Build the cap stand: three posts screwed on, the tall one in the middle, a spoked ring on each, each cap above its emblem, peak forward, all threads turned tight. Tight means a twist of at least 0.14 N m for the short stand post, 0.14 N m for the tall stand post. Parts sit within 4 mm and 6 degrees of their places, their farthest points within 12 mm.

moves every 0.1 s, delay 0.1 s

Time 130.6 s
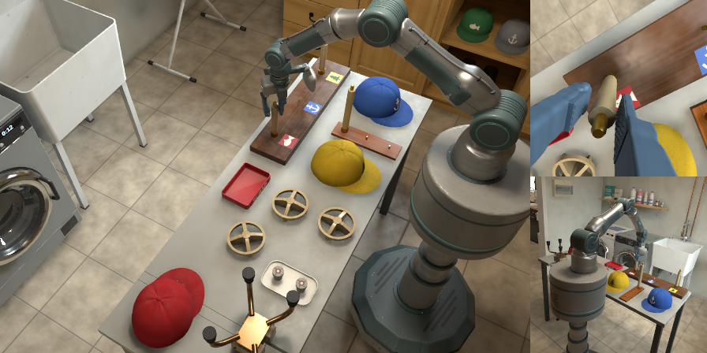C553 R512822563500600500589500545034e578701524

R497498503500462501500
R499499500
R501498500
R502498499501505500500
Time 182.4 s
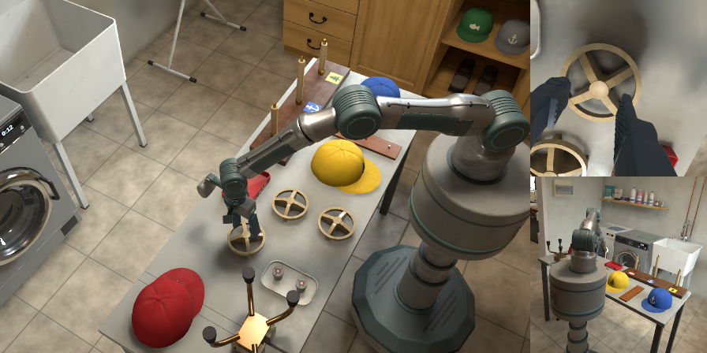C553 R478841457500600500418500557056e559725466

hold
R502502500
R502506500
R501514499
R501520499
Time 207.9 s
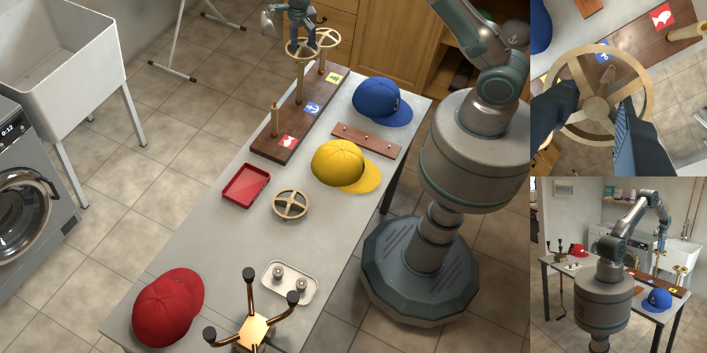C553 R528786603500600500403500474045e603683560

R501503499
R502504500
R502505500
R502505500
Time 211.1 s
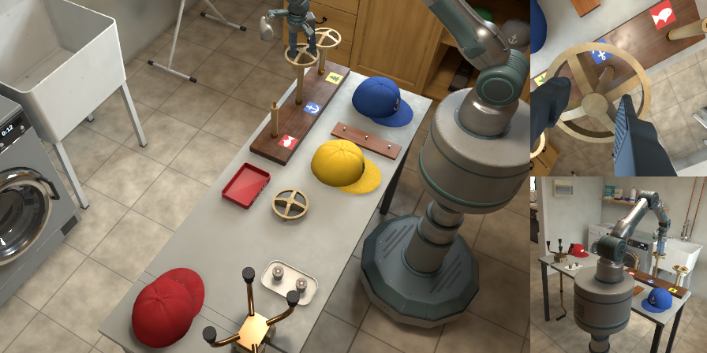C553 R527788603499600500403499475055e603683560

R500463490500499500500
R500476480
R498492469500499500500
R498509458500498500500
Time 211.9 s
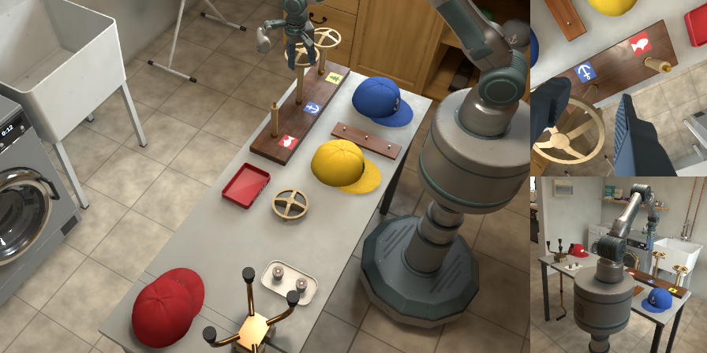C553 R524787575499600500405499470055e603677546

R497524449499497500500
R497523449499497500500
R498524449
R498524449500498500500
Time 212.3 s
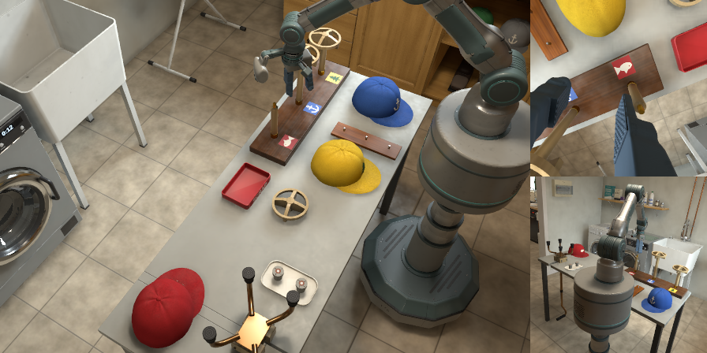C553 R521798553499600500406499467055e598679537

R497524449500498500500
R496523449500497500500
R497523449
R497523449499498500500
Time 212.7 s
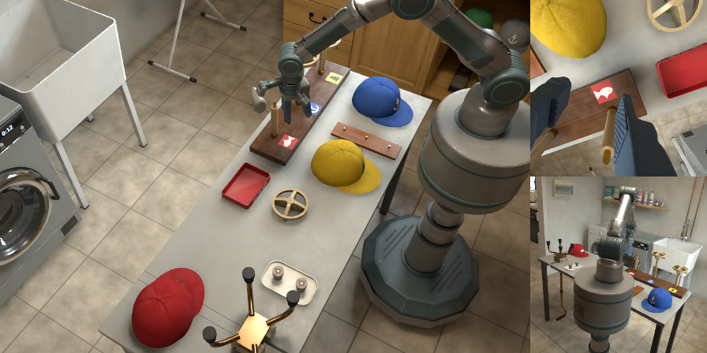C553 R519808532500600501407500464055e593683526

R497524449499498500500
R497524449499497501500
R497524449500497501500
R497523449
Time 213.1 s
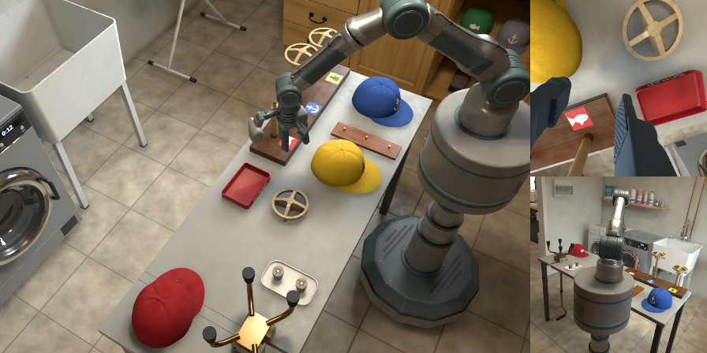C553 R517819511500600500408500461055e588690515

R497523449500498500500
R497525451499498500500
R497527455499497500500
R498529464
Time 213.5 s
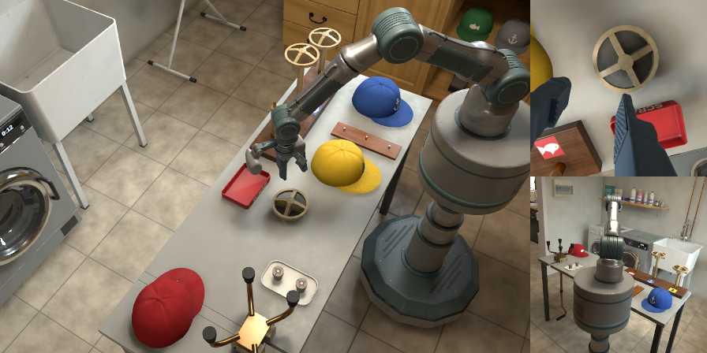C553 R515830490501600500409501458055e583701503

R500529474
R500523486
R501516495
R501508500
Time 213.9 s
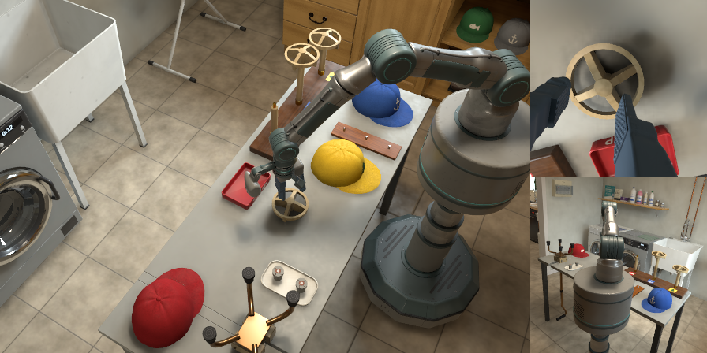C553 R514840483501600500410501457055e581709499

hold
hold
hold
R501502499500499501500
R501506498
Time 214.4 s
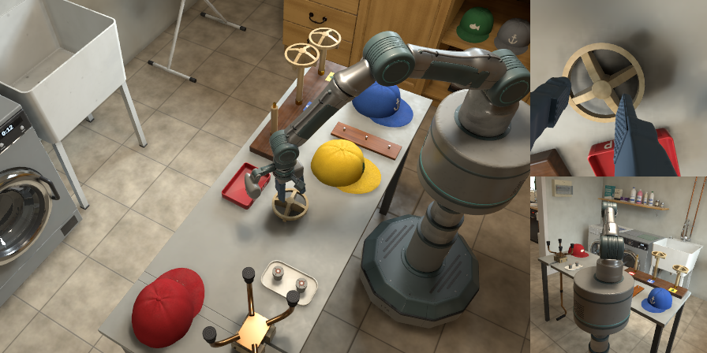C553 R514841483500600500410500457055e580710499

R501514497
R501520498
R502522499
R503518500
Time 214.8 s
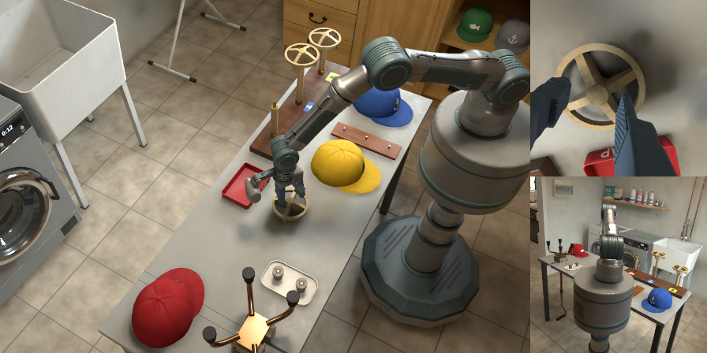C553 R514848482500600500410500456055e578716498

R503511500
R503505501
hold
hold
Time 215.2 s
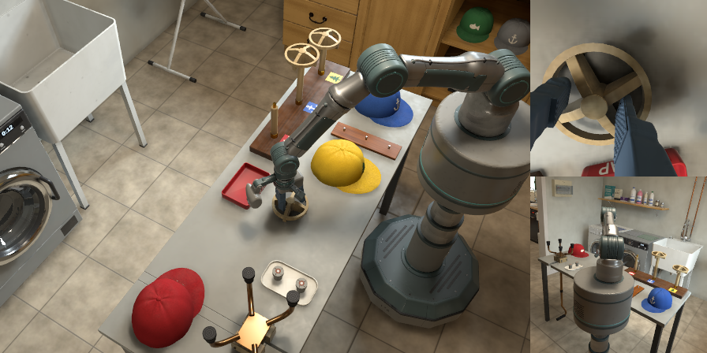C553 R515853482500600500410500456055e578718497

hold
R501498500500500500460
R502498500500500500460
R502499500500500500460
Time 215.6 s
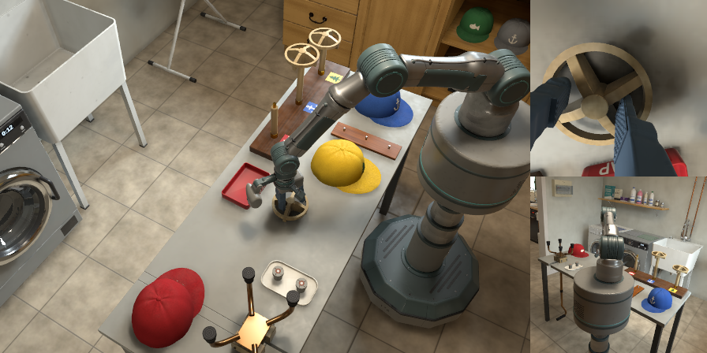C553 R515853482500600500410500456048e578718497

R501499500500500501460
R501499500500500501490
R501499500500500500490
R501499500500500500490
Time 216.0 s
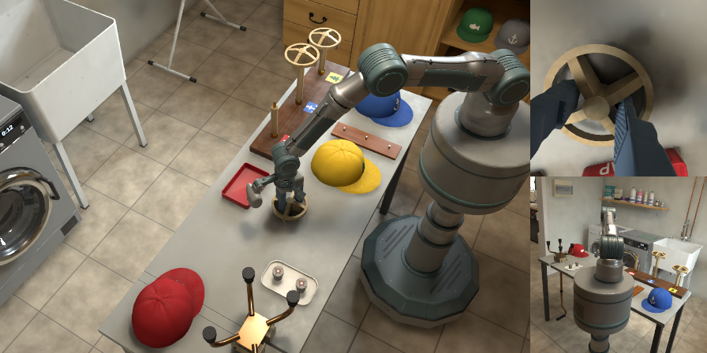C553 R515853482500600500410500456045e578718497

hold
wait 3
R502494500
R502488500
R501475500
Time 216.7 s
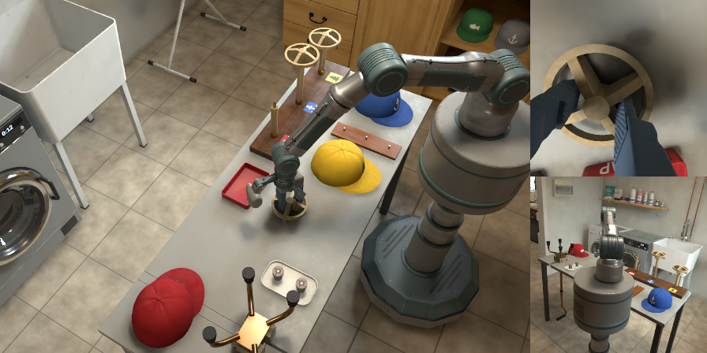C553 R515851482499600500410499456045e578716497

R501465501
R500455504500501500500
R500452511
R497455522500502500500
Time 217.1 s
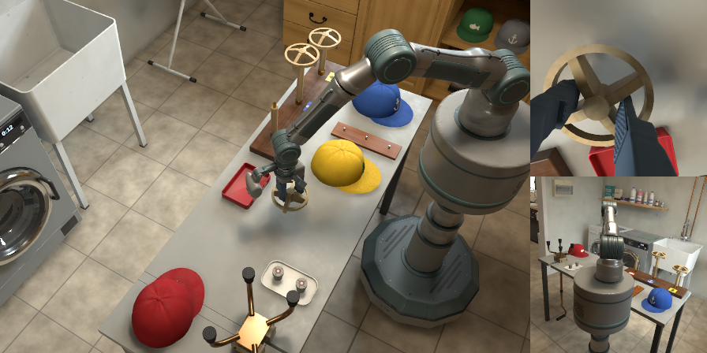C553 R514835484499600500410499457045e582704500

R496462533
R494468542500503499500
R493471548501504499500
R492473551501504500500
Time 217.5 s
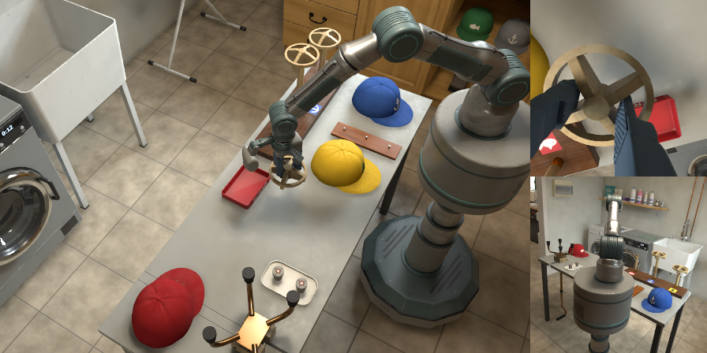C553 R512821500500600500408500461045e585696510

R493473551501503500500
R493473551500503500500
R493473550500504500500
R492473551500504500500
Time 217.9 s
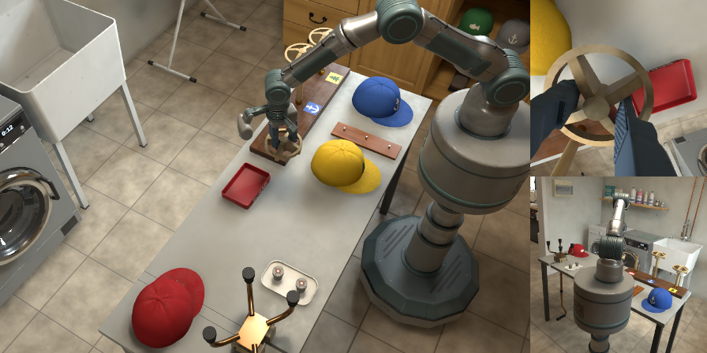C553 R509811522500600499406500465045e587692521

R493473551501504500500
R493474551501503500500
R493474550501503500500
R493476549500503500500
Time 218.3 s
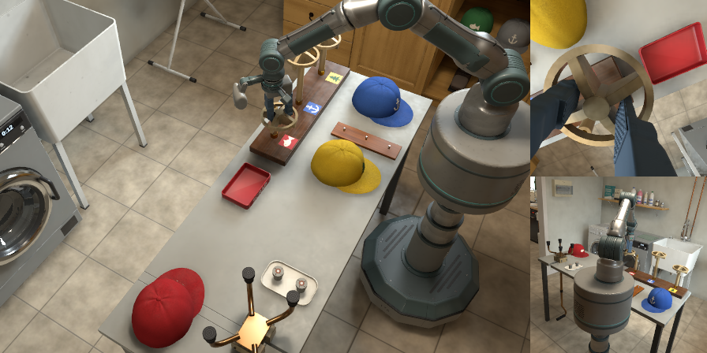C553 R505800543500600500405500470045e588690532

R494481545500503500500
R496493536501503500500
R497504526501502500500
R499510514
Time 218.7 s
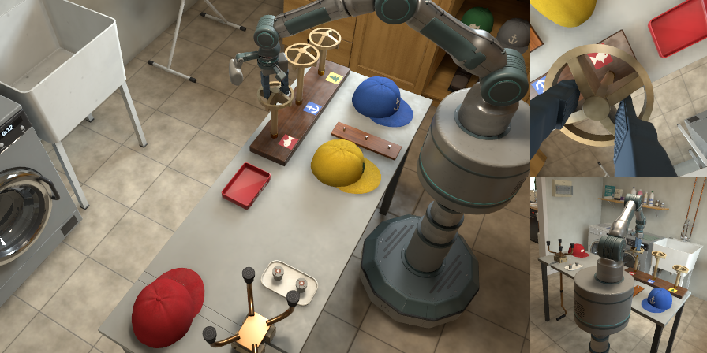C553 R503797558500600500403500474045e588693539

R500511506
R502507500
hold
hold
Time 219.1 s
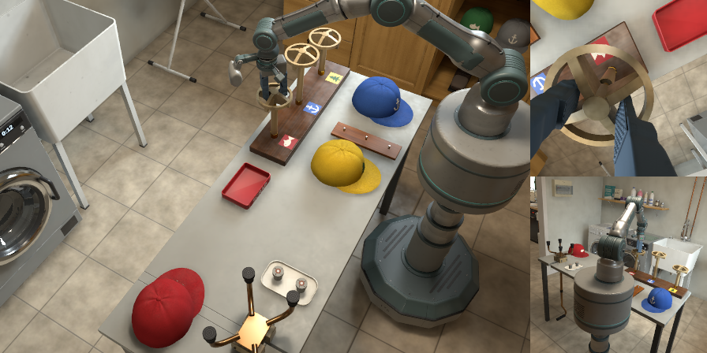C553 R503801560500600500403500474045e587695540

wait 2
R501499499
R501500498
R501502498
R501504499
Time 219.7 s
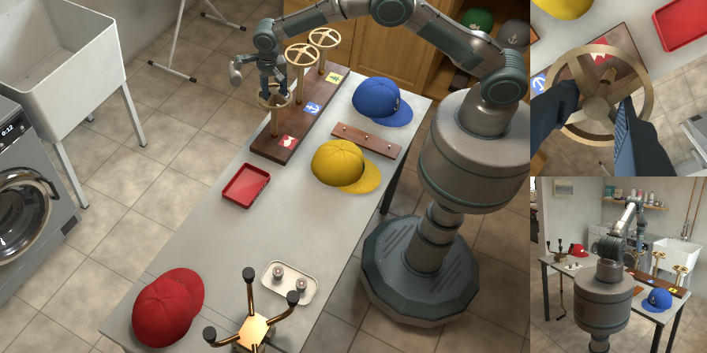C553 R502801559500600500403500474045e586696540

R502505500
R502504500
R502504500
R501506500
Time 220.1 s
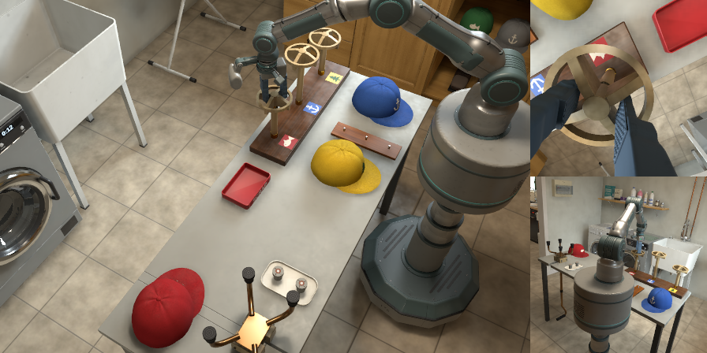C553 R502803559500600500403500474045e586697540

R501507500
R501508500
R501509500
R501510500
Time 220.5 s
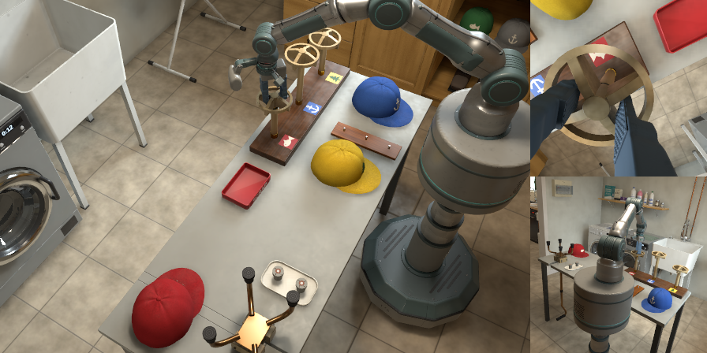C553 R502805559501600500403501474045e585698540

R501510500
R501510500
R502509500
R502510500
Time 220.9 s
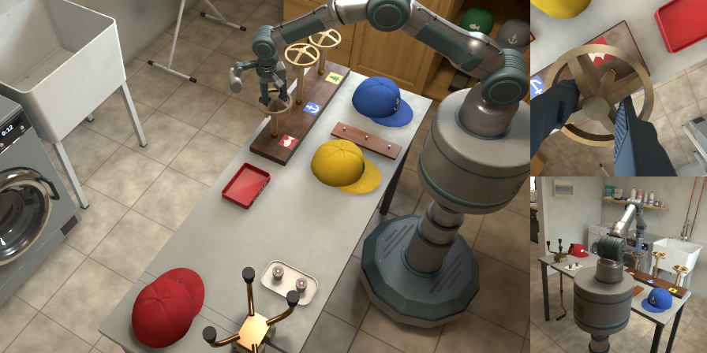C553 R502807559501600501403501474045e584700540

R502511500
hold
R502511500
hold
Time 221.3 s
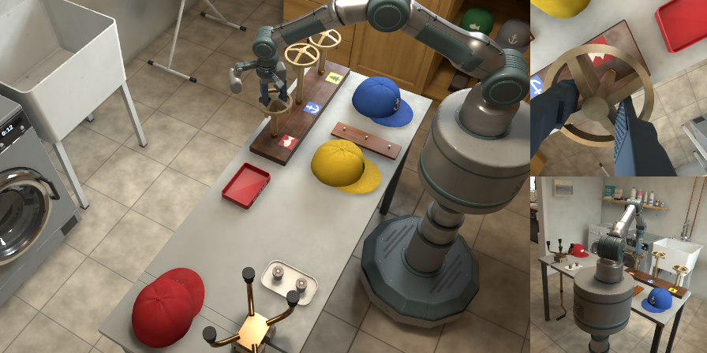C553 R502808559501600501403501474046e584700540

hold
R501505500
R501502500499500502510
R501501500
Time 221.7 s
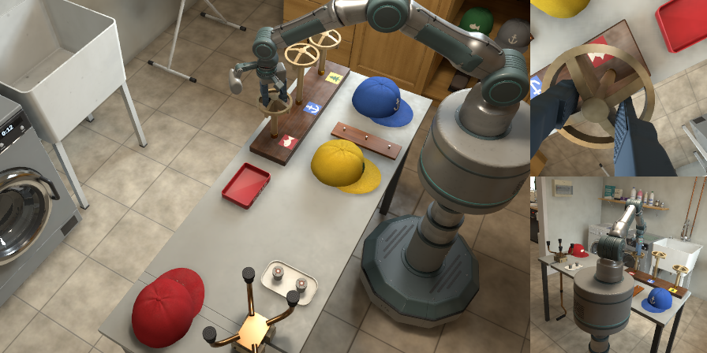C553 R502808559501600501403501474045e584700540

hold
hold
hold
hold
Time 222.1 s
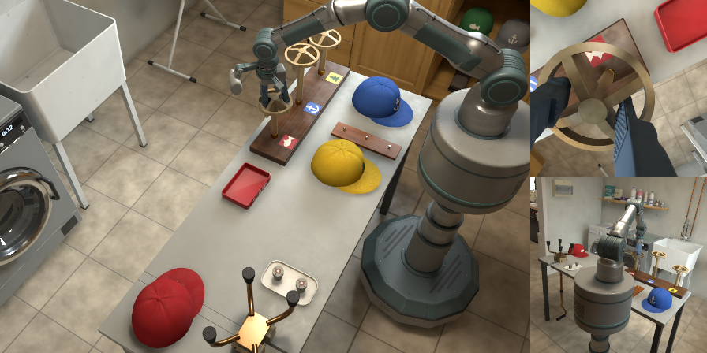C553 R502809559499600500403499474055e585699540

hold
hold
R501496500
R501492500
R500482499
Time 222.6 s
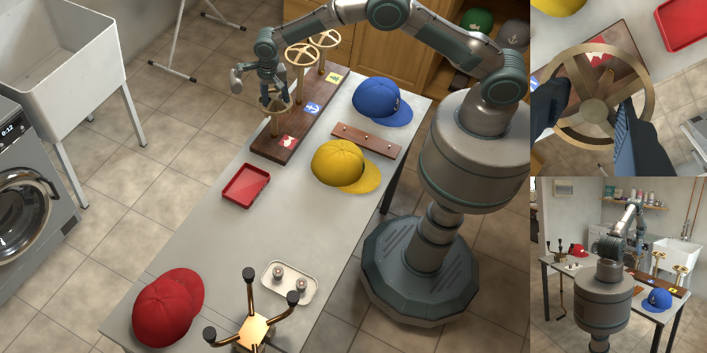C553 R502808559499600500403499474055e585698540

R500472499
R499460499
R501453501500499500500
R504452506500494500500
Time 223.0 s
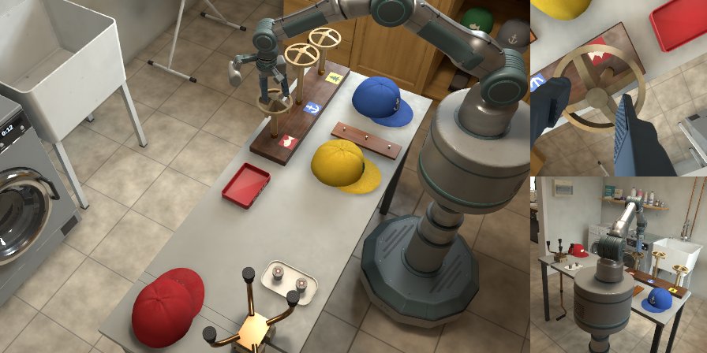C553 R501796559499600500403499474055e588692539

R509459513500488500500
R514471525500477500500
R519482535499467500500
R524491543499459499500
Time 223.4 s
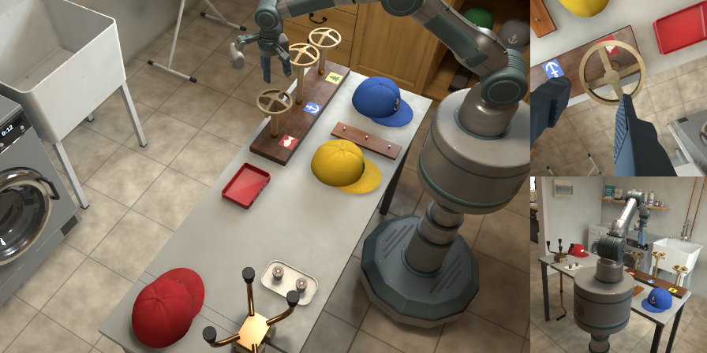C553 R505782566499600500412499452055e594686543

R526496547500455500460
R527498548500453500460
R527498548500453500460
R527498548500453500477
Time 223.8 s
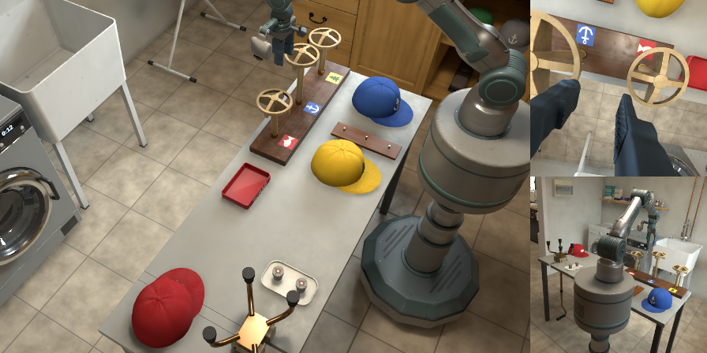C553 R515780585499600499459499409021e599683552

R527498548500453500500
R527498549500453500500
R526498549500453500500
R526498548500452500500
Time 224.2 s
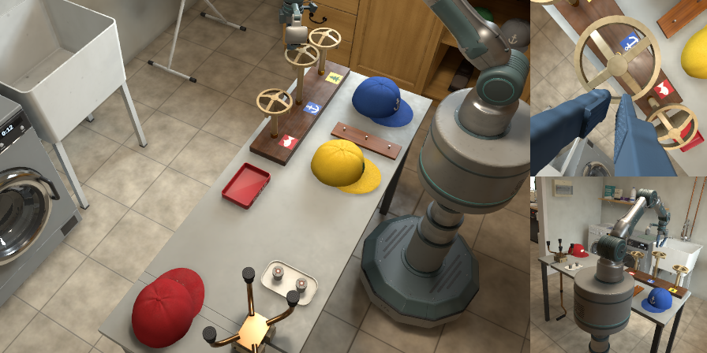C553 R526780605500600499525499403011e604683562

R526498547501453500500
R525498544501456500500
R522498539501461500500
R516498529500471500500
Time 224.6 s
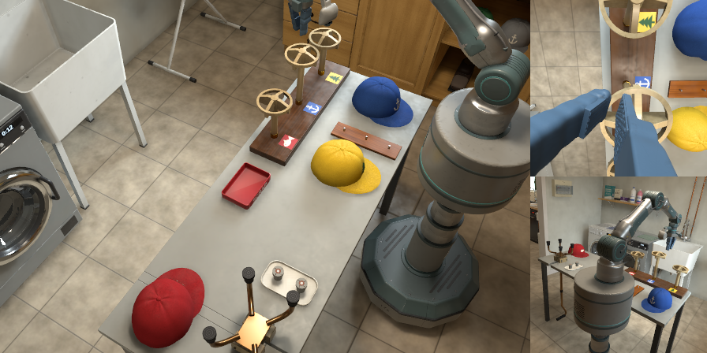C553 R536780624500600499578499438011e608685571

R511498518500482500500
R506499508501491500500
hold
hold
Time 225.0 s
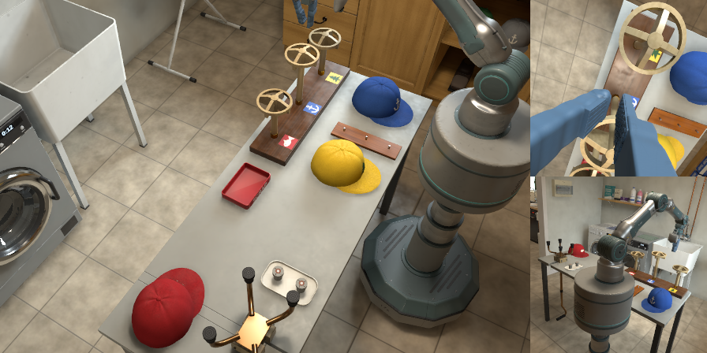C553 R540780631500600500591500458011e610686573

hold
hold
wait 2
R501499498
hold
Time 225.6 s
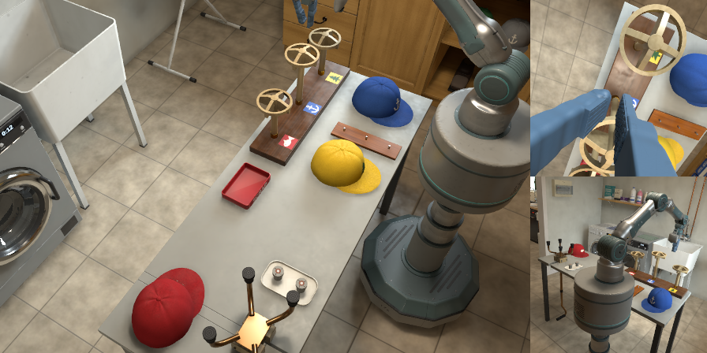C553 R540780631500600500591500458011e609686573

hold
hold
hold
B499502500
B498507500
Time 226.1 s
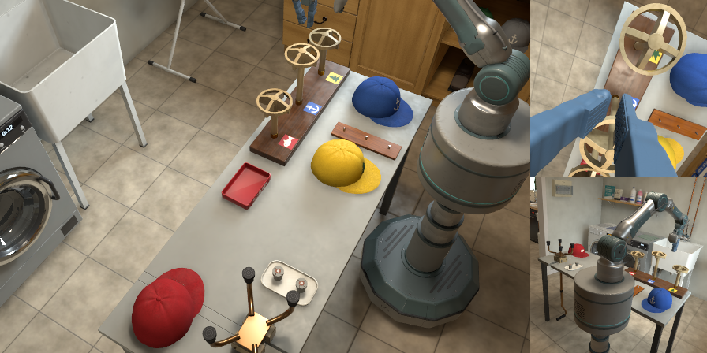C553 R540780631500600500591500458011e609686572

B496513500
B495518500
R500498497500500500500 B493522500
B492527500
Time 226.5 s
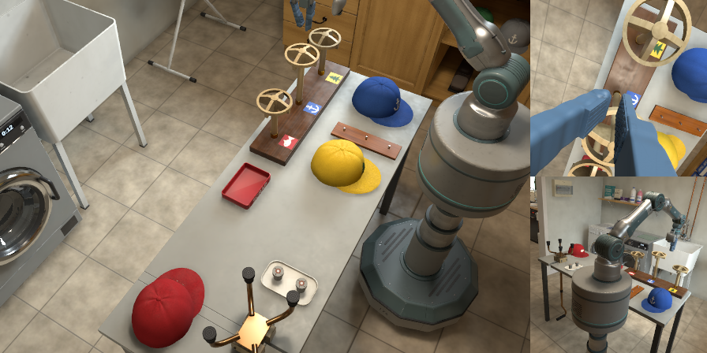C553 R537779625500600500591500458011e606685566

B490532501
B488537501
B487542501
B486546500
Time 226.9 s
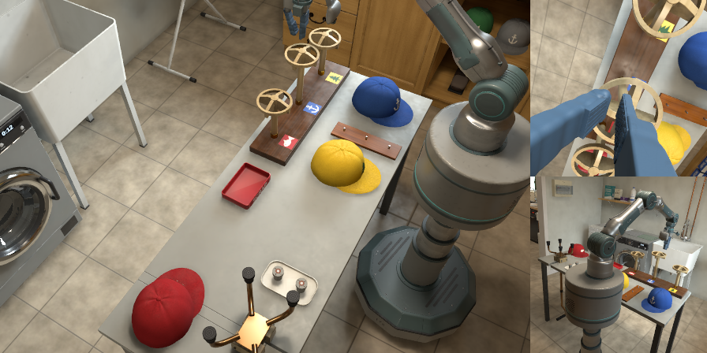C553 R530779610500600500591500458011e600685552

R500499499 B485550500
B483554501
B482558501
B481561501
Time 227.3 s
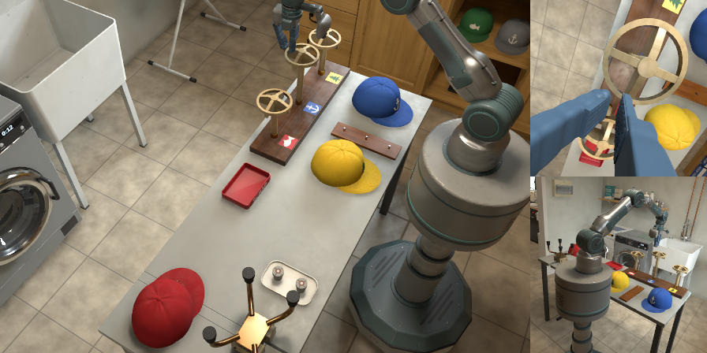C553 R520780590500600500591500458011e589686531

B481563501
B480566501
B479568501
B478571501
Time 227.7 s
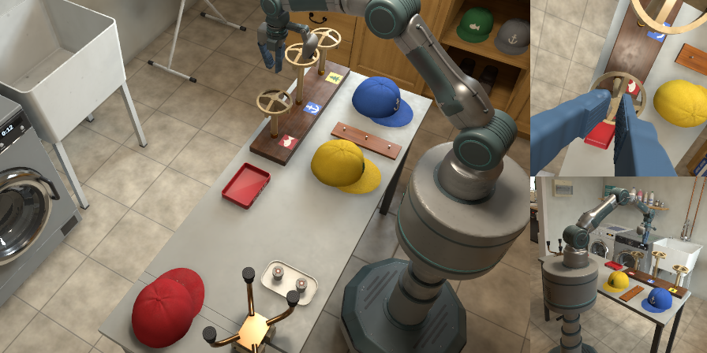C553 R507780564500600500591500458011e577686506

B477572501
B477574501
B477575501
B477575501
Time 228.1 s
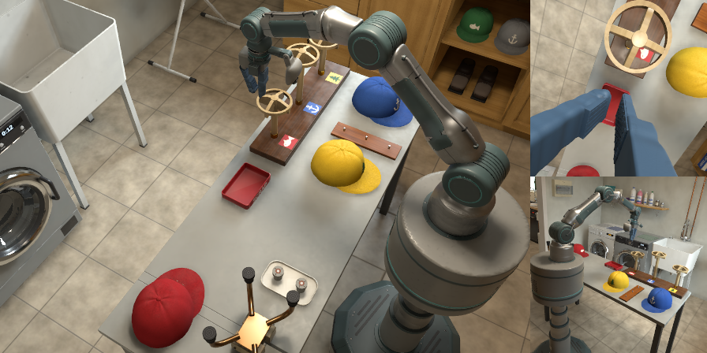C553 R493779535500600500591500458011e563686477

B477575501
B477575501
B477575501
B477574501
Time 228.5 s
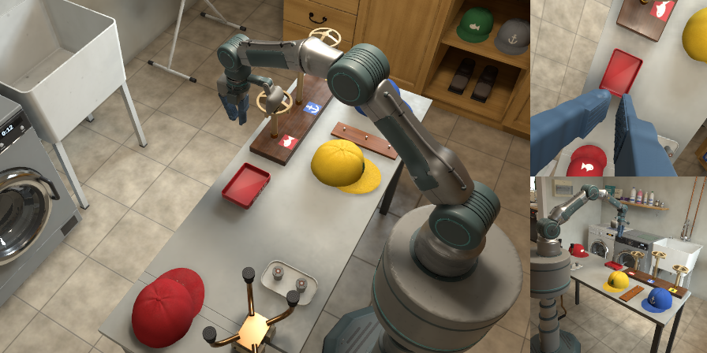C553 R479780505500600500591500459011e549686448

B477573501
B478571500
B479569500
B480567501
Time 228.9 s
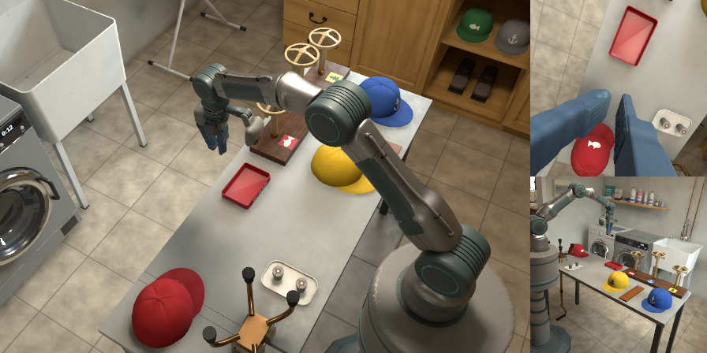C553 R466779477500600500591500459011e536686419

B480564501
B481561501
B482558501
B483555501
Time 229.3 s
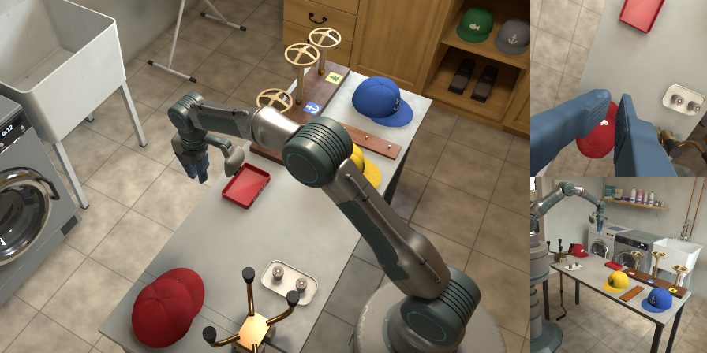C553 R454779452500600500591500459011e524686395

B484551500
B486547500
B487542501
B488538501
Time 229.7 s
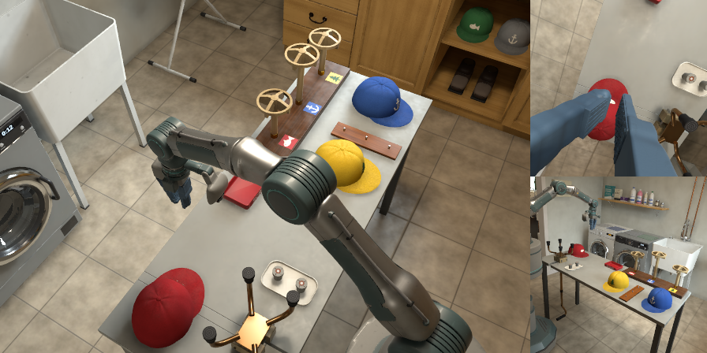C553 R445779433500600500591500459011e516686376

B489533500
B491529500
B493524500
B495519500
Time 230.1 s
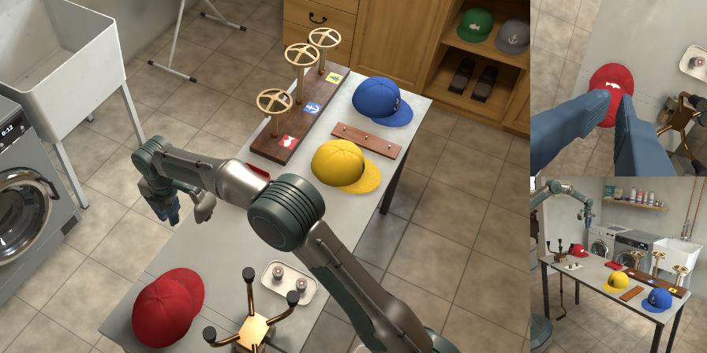C553 R439779421500600500591500459011e510686364

B496513500
B497508501
hold
hold
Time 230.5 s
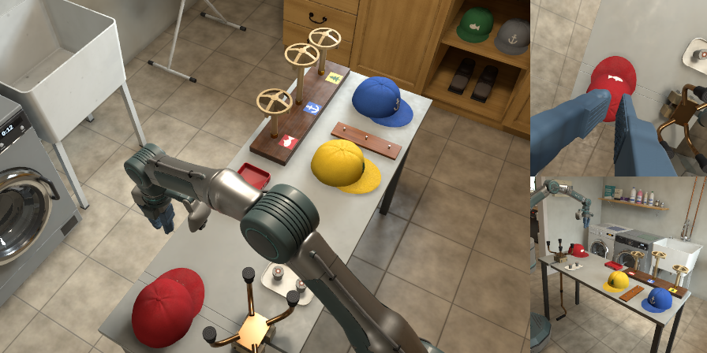C553 R438779417500600500591500459011e508686360

hold
R501506500
R501514500
R501528501500501500500
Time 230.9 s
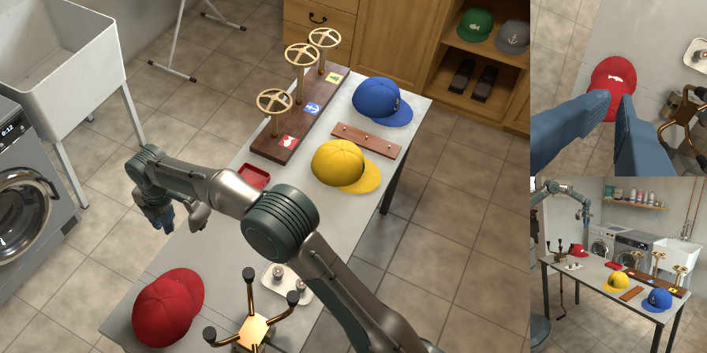C553 R438782417500600500591500459011e508687361

R501539502
R501550502500502500500
R500553503
R501553502
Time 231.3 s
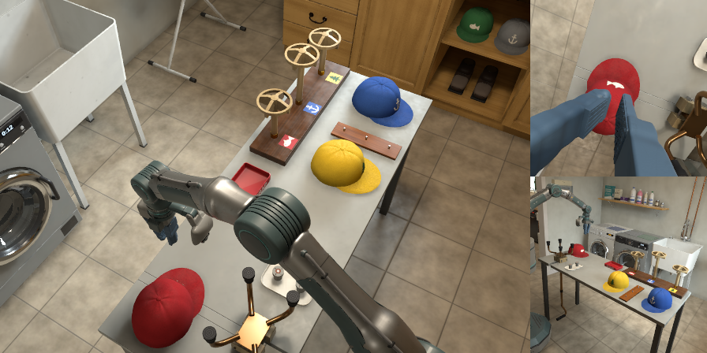C553 R437802419501600500590499457011e504696365

R501549501500501501500
R501544500
R501538499
R501527499
